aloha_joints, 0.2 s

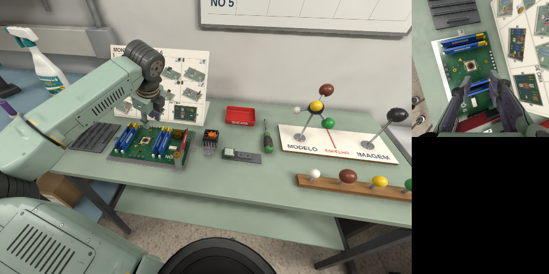R joints -84 99 75 109 96 96 -100, 678 276 125, 22 25 -94, 95 -29 14, 36. Torso joints 597. Base. Head 9 46. Camera 236 12 528, 69 10 -72, 15 -99 0
[-1.463, 1.720, 1.306, 1.909, 1.671, 1.682, -1.737, 0.30, 0.597, 0.000, 0.000, 0.000, 0.151, 0.800]

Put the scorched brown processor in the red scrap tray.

[-1.455, 1.733, 1.365, 1.821, 1.701, 1.721, -1.896, 0.30, 0.597, 0.000, 0.000, 0.000, 0.151, 0.799]
